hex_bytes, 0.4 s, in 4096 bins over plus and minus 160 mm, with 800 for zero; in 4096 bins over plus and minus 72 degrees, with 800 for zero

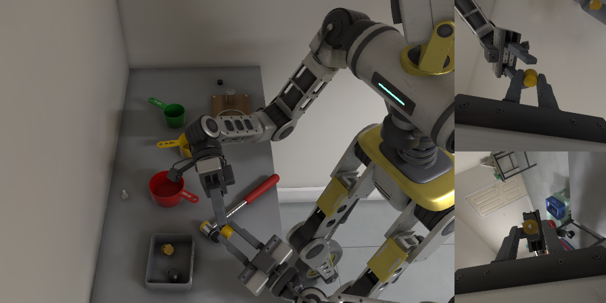R -9 808 550, 22 33 -92, 9 93 36, 39. L 5 815 527, -74 -16 65, -66 33 -67, 24. Base. Camera 991, 0 73 68, 100 0 0

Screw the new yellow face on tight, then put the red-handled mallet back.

79A9FE5D66828B668388A7E980470C7E382B5FBFFC800800800
